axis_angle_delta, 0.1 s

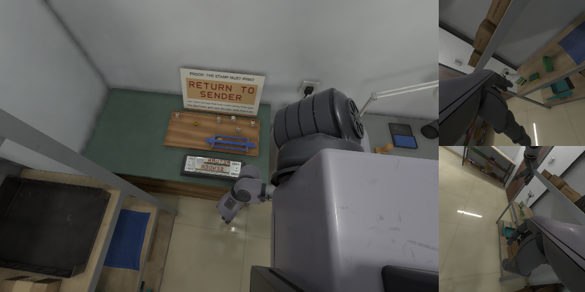R 134 -142 898, 0 3 -100, 53 85 3, 16, tips 15 25 124, 22 68 126, 5 44 74, -11 40 66, -27 37 60. L 279 281 933, -1 34 -94, -92 -37 -13, 96, tips 15 12 123, 26 -105 124, 5 -106 125, -16 -106 122, -40 -102 103. Base. Head -83 66. Camera 168 -59 1751, 5 -40 -91, -99 -12 0

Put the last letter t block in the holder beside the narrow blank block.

right position: -0.3 -0.1 0.0; rotation: -0.20 0.97 -0.11 0.1; gripper: 1.6; thumb: 0.0 0.0 0.0; index: 0.0 0.0 0.0; middle: 0.0 0.0 0.0; ring: 0.0 0.0 0.0; little: 0.0 0.0 -0.1
left position: -0.3 -0.1 -0.1; rotation: -0.14 0.99 -0.07 0.1; thumb: 0.0 0.0 0.0; ring: 0.0 0.0 0.0
base: -2.4 -1.0 1.2
